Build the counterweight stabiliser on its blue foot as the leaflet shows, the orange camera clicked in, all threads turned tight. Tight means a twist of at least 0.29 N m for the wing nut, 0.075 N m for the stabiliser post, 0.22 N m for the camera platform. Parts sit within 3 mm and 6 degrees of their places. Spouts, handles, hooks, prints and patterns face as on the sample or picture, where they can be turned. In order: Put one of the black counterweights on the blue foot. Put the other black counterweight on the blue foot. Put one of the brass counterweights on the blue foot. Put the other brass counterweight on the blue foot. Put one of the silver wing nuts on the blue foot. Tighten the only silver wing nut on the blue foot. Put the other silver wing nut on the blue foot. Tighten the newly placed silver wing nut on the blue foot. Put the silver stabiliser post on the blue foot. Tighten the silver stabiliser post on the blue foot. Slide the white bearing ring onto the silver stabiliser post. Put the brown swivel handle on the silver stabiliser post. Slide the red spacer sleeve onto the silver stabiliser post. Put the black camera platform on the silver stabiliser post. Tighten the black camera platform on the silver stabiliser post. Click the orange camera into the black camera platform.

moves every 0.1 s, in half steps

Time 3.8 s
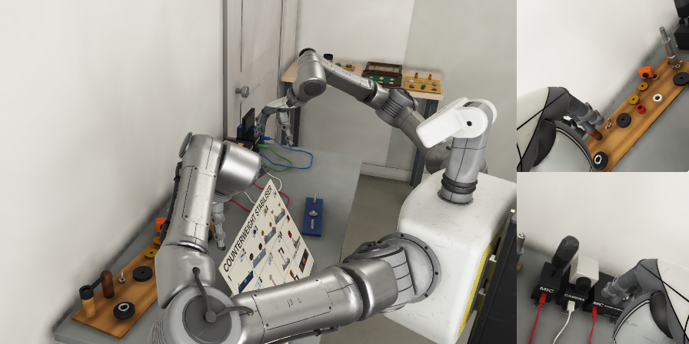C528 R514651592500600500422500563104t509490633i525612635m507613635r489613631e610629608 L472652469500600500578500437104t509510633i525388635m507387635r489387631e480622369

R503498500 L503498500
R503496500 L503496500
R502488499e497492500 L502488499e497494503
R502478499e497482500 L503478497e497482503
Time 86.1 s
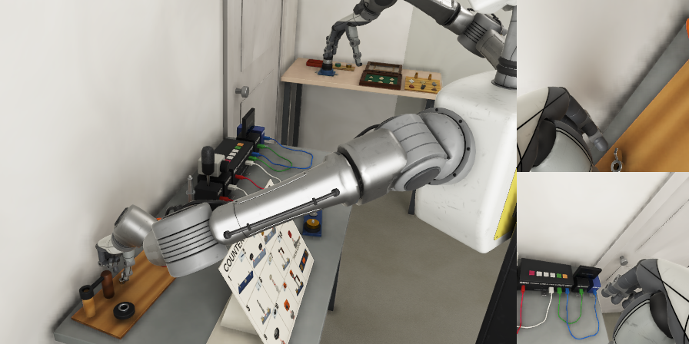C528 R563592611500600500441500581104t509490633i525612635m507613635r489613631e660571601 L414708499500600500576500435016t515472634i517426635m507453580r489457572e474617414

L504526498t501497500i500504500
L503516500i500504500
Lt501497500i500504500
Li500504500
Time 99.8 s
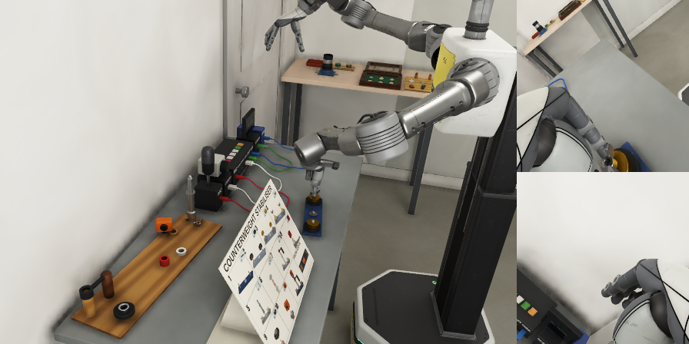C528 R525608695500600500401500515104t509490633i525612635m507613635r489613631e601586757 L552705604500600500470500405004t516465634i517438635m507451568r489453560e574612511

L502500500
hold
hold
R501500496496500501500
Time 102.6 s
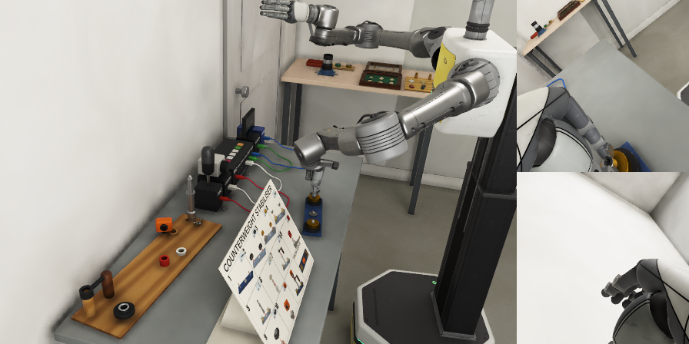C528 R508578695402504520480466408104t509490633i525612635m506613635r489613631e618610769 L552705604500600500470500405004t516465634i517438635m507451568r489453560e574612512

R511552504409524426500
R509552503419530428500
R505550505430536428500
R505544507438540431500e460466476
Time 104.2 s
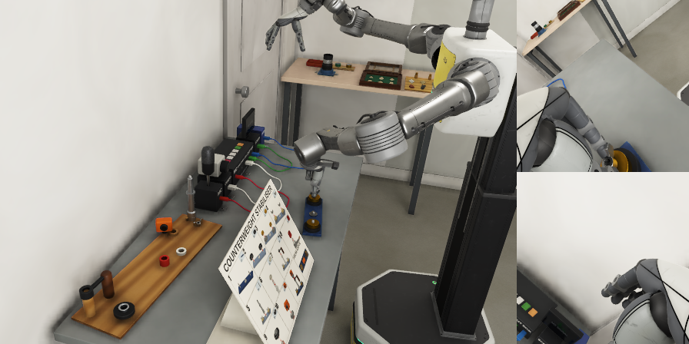C528 R526607695500600500401500515104t509490633i525612635m507613635r489613631e600595757 L552705604500600500470500405004t516465634i517438635m507451568r489453560e574612512

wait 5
R504498501
hold
hold
R502498502
hold
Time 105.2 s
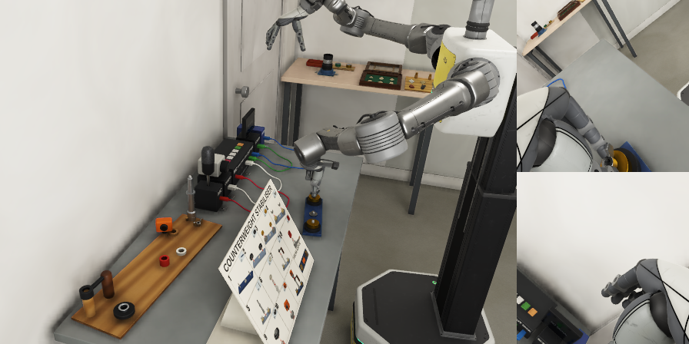C528 R526607695500600500401500515104t509490633i525612635m507613635r489613631e600595757 L552705604500600500470500405004t516465634i517438635m507451568r489453560e574612512

hold
Ri499500500m500494500r500499500
Ri496500500m499469495r499481501
Ri494500500m499444473r499449488
Ri493500500m500446455r500435456
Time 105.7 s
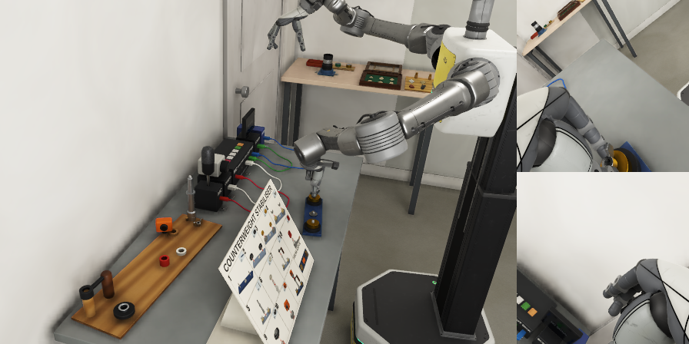C528 R526607695500600500401500515089t509490633i521612635m506577627r488588631e600595757 L552705604500600500470500405004t516465634i517438635m507451568r489453560e574612512

Rm501470454r501455447
Rr502484460
Rr501498484
Rm500500497r501499493
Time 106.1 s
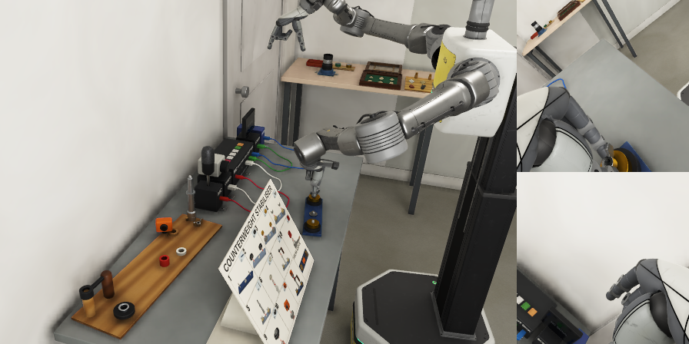C528 R526607695500600500401500515074t509490633i517612634m507547582r489543576e600595757 L552705604500600500470500405004t516465634i517438635m507451568r489453560e574612512

Rr500501495
Li502509497
Lt501495499i501504499
L502498500t500501500i499500500
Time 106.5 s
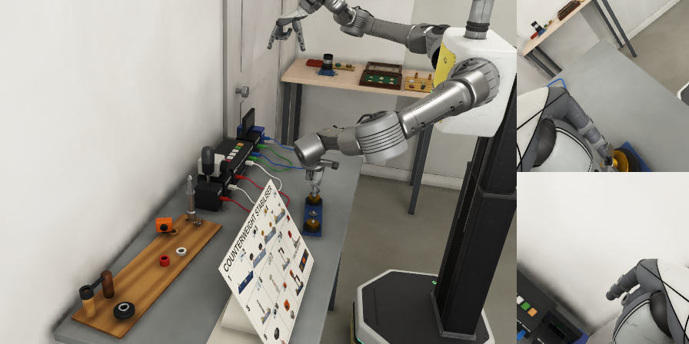C528 R526607695500600500401500515074t509490633i516612634m507548580r489544571e600595757 L552705604500600500470500405004t516465634i518438636m507451568r489453560e574612512

hold
L502496502t500501500i500499500
L502488502t500501500
L502478500500502500500t500502500i500498500
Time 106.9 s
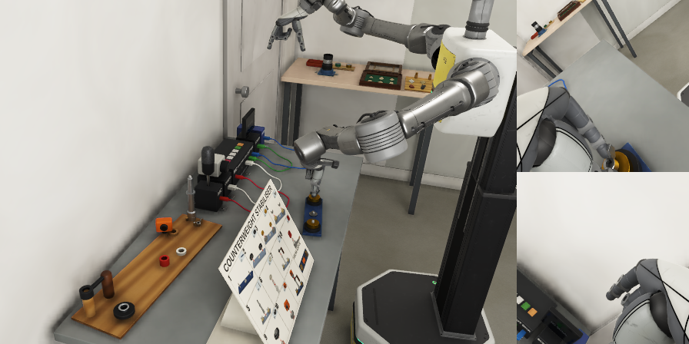C528 R526607695500600500401500515074t509490633i516612634m507548580r489544571e600595757 L552703604500600500470500405007t516467634i517436636m507451568r489453560e574612511

L502468500t499505500i499493500m500501502r500501502
L502462502t499507500i499491500m500499504r500502505
L502470502t499505500m500500505r500501506
Lt500501500m500501504r500501506
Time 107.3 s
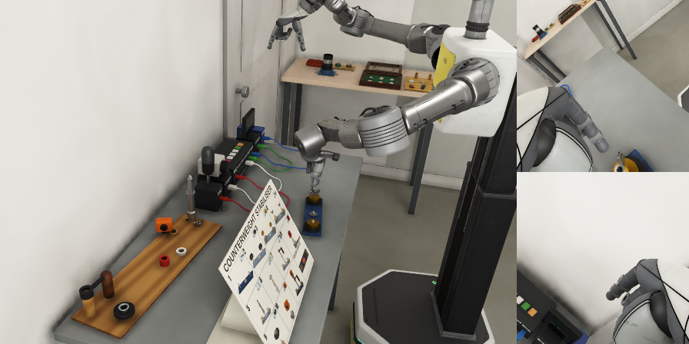C528 R526607695500600500401500515074t509490633i516612634m507548580r489544571e600595757 L552697604500600500469500405018t515474634i516427636m507451573r489455566e574608510

Lt500498500m500503506r500501505
Lm500502505r500502504
Lm500501504r500501503
hold
Lt501496500i500494500m500500503
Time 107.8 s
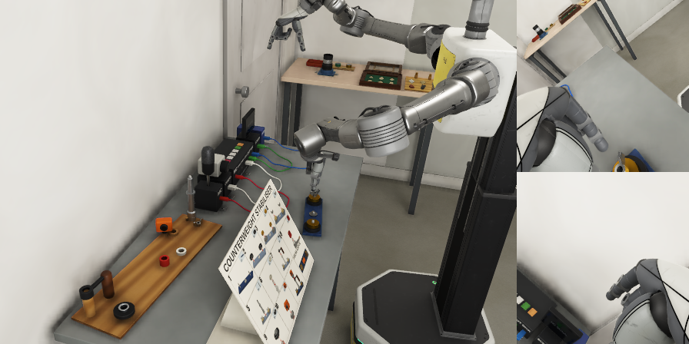C528 R526607695500600500401500515074t509490633i516612634m507548580r489544571e600595757 L552697604500600500469500405015t515472634i516427636m507454578r489456571e574608510

Lt503481499i499476500m499497521r500501509
Lt509454489i501444489m496462553r498488540
Lt513436473i511432473m494404543r494441557
Lt512445469i509452475m499388506r492394526
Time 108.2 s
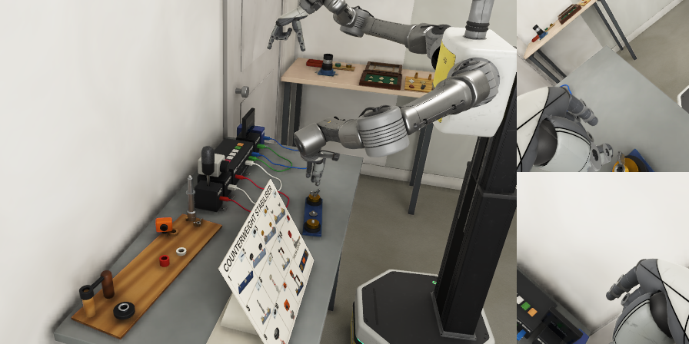C528 R526607695500600500401500515074t509490633i516612634m507548580r489544571e600595757 L552697604500600500469500405020t523428625i519371626m503413634r487442616e574608510

Lt507470478i509478483m502422477r494407495
Lt502491493i505493493m503480488r498451479
Lt501498498i502501501m501500500r500488490
Lt499506501i493526520m499526515r500505504
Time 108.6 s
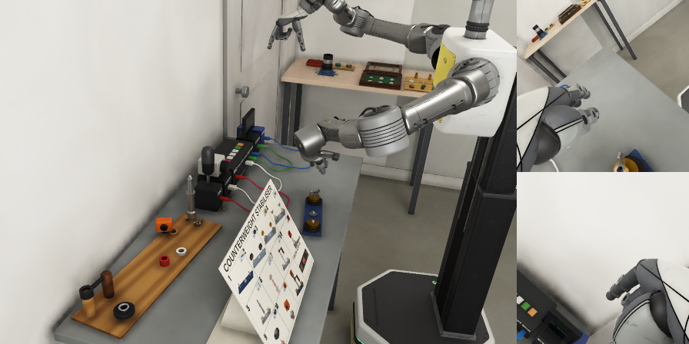C528 R526607695500600500401500515074t509490633i516612634m507548580r489544571e600595757 L552697604500600500469500405038t529399606i528349609m505342618r481349611e574608510

Lt497521496i489561530m500579512r503555519
Lt495541487i493585521m502604474r506598495
Lt495545480i498571505m502575451r507591453
Lt496540475i502547499m502529459r506547444
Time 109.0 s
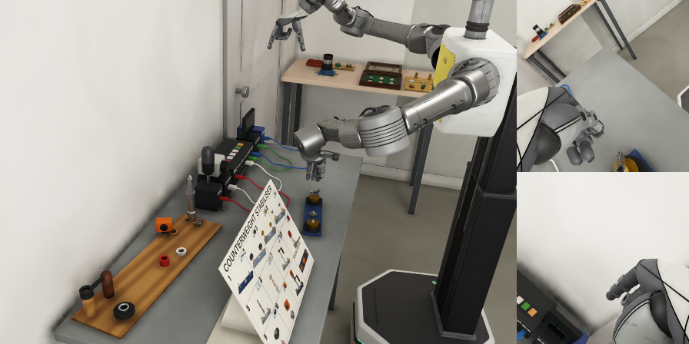C528 R526607695500600500401500515074t509490633i516612634m507548580r489544571e600595757 L552697604500600500469500405000t525417616i513406638m506448601r487447605e574608510

Lt497535472i504535498m501505485
Lt497534470i504530497m500501496
Lt497533470i504528496m500501497r500500497
Lt498530464i503521496m500501497
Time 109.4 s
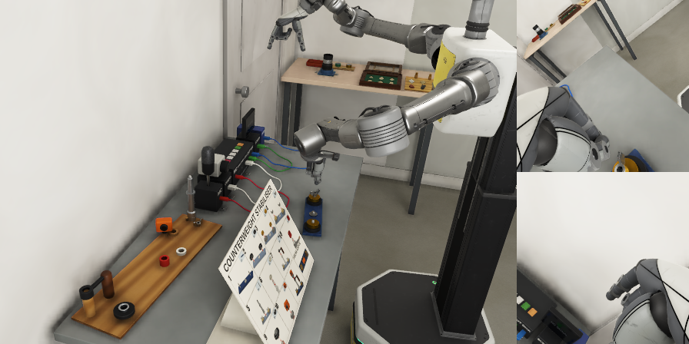C528 R526607695500600500401500515074t509490633i516612634m507548580r489544571e600595757 L552697604500600500469500405000t522439613i516432637m506452585r489457572e574608510

R503502495500496500500t501505501i500492502 L502496500500496500500t500512476i501510497m500501497
R502508488500490500500t501508501i500489502 L502488502502490500500t500505496i500501499
R500516476500480500500t502510501i500487501 L503480504504482499500t500502498i500504499m500500498
R500526464500472500500t502510500i500489500 L502472502506472499500m500500498
